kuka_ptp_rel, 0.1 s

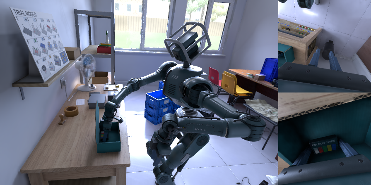R joints 73 -7 -92 49 -113 73 -120, 561 64 21, 21 0 -98, 0 100 0, 92. L joints 91 103 -94 121 90 -76 18, 330 441 153, 18 -9 -98, 1 100 -9, 30. Torso joints 359. Base. Camera 524 962 703, -18 -91 -38, -98 17 6

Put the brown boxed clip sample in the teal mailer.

R: PTP_REL {A1 2.21, A2 1.04, A3 0.92, A4 2.56, A5 1.11, A6 2.32, A7 0.68}
